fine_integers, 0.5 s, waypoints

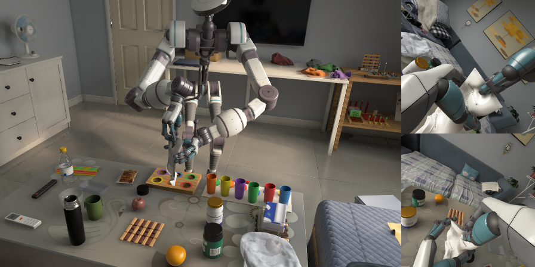R 820 -202 345, 4 4 -100, 82 -57 1, 0, tips 21 47 154, 31 63 155, 6 60 154. L 834 -205 279, 39 -92 -7, -92 -39 0, 101, tips 21 1 154, 29 -119 155, 6 -122 154. Camera 2145 -167 967, -91 7 -41, 6 100 3
82049,-20205,34472,-27728,-14441,-800,0,2121,4709,15421,3050,6266,15494,572,5957,15365,83371,-20504,27863,15577,-10303,14593,10108,2127,107,15433,2936,-11869,15535,597,-12213,15440

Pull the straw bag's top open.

82049,-20202,34471,-27729,-14437,-800,2089,2144,3697,15288,2999,7915,15566,565,7824,15407,83373,-20507,27875,15578,-10302,14595,10211,2128,407,15333,2936,-11969,15435,597,-11913,15441
